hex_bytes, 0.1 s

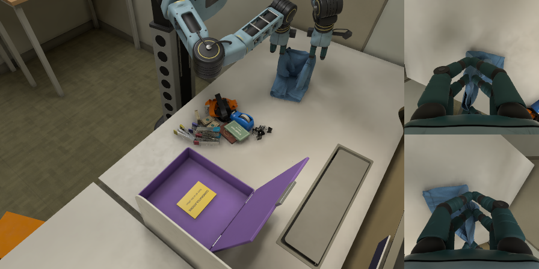R 300 649 983, 19 90 39, 30 -44 85, 0, tips 19 -4 131, 19 6 133, -19 9 132, -19 -7 132. L 433 641 923, 19 96 19, -35 25 -90, 0, tips 19 3 131, 19 -7 132, -19 -9 132, -19 7 130. Base. Camera 1563, 0 77 64, 100 0 0

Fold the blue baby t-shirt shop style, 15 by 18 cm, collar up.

7F285C8257FE8097F5FFF80080080080080080080080080080080080080A79C8168028017F8FFF8008008008008008008008008008008008008077CB7EB
